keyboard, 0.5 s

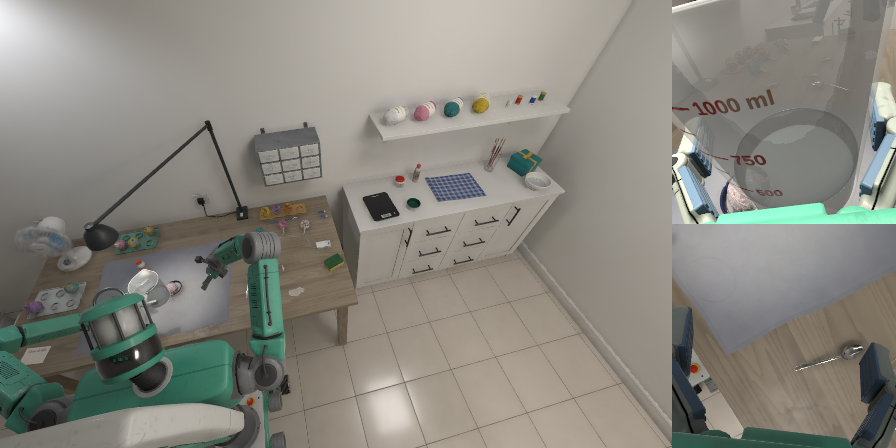R -574 1162 669, -41 91 11, 44 9 89, 116. L -832 1159 602, 79 7 61, 61 0 -79, 109. Base. Camera 1316, -1 76 65, 100 1 0

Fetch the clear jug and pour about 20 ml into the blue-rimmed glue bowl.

R> a1 L> d10 f19 w3 k8 l4 x19
